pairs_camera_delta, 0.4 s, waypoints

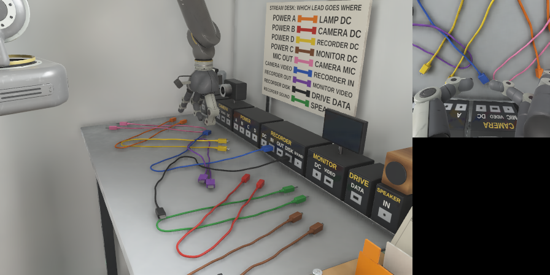R -9 -54 1201, -1 93 36, -44 -32 84, 30, tips 0 -28 158, 30 125 157, 0 25 160, -30 125 157. Base. Camera 1267, 0 -94 -34

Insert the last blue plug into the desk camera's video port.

position x=+7 y=-7 z=+9 rotation rx=+3.7 ry=-24.6 rz=-12.3 thumb thumb_x=+0 thumb_y=+1 thumb_z=+1 index index_x=+0 index_y=+0 index_z=+0 middle middle_x=+0 middle_y=+0 middle_z=+0 ring ring_x=+0 ring_y=+0 ring_z=+0 | base forward=+0 left=+0 turn_left=+0.0
